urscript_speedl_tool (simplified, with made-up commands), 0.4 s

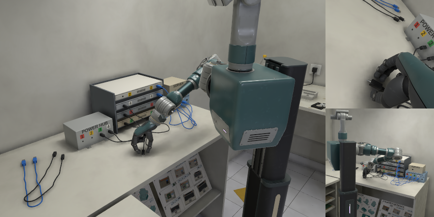R -95 622 1017, 1 99 -16, -100 0 -5, 25, tips 15 27 125, 24 66 126, 6 66 125, -10 40 66, -22 39 60. Base. Camera 639, 0 38 92, 100 1 0

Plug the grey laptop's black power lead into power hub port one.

speedl(in_tool([-0.001, -0.001, 0.004, 0.01, 0.00, 0.01]), a=5)
rq_move(190)
set_thumb([0.000, 0.000, 0.000])
set_index([0.000, 0.000, 0.000])
set_middle([0.000, 0.000, 0.000])
set_ring([0.000, 0.000, 0.000])
set_little([0.000, 0.000, 0.000])
set_base([0.000, 0.000, 0.000])
